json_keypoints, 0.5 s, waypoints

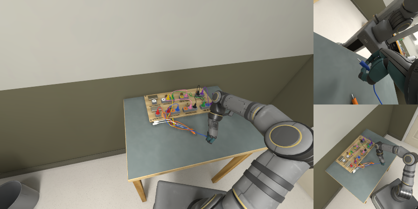R 388 -38 67, 1 12 -99, -99 13 0, 1, tips 16 28 90, 16 47 91, 5 38 53. Base. Camera 20 170 655, 69 10 -71, 15 -99 0
{"arm": {"points": [386.2, -51.4, 185.8, 398.1, -39.0, 66.6, 376.9, -36.2, 66.6], "thumb": [15.6, 28.3, 90.0], "index": [15.6, 46.8, 91.4], "middle": [5.5, 37.7, 52.8]}, "base": [0.0, 0.0, 0.000]}

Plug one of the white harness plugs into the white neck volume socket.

{"arm": {"points": [381.0, -53.6, 118.7, 392.4, -38.4, -0.2, 372.4, -36.7, -0.2], "thumb": [17.2, 38.0, 86.6], "index": [17.7, 37.5, 86.4], "middle": [5.5, 37.8, 52.7]}, "base": [0.3, -0.3, 0.000]}
